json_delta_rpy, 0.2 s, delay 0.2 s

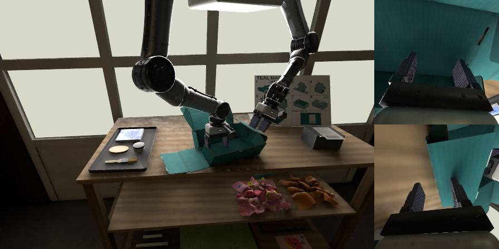R -78 -126 94, 8 46 -88, 16 87 47, 55. L -28 72 34, -4 1 -100, 23 97 0, 76. Base. Camera -580 548 480, 78 -46 -43, -51 -86 -2

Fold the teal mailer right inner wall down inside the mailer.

{"right": {"position": {"x": 0.0, "y": -0.6, "z": -0.1}}, "left": {"position": {"x": 0.7, "y": 10.4, "z": 26.3}, "rotation": {"roll": -0.9, "pitch": 1.2, "yaw": -19.8}, "grip": 1.00}}
